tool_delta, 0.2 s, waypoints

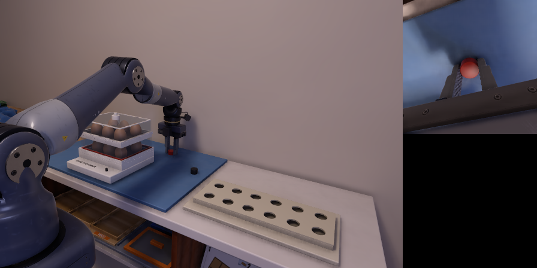R -105 400 1032, 0 100 0, 88 0 -47, 29. Base. Camera 426, 2 29 96, 100 -6 0

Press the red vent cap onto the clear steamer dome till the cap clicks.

R500500486500500500492 B500500500
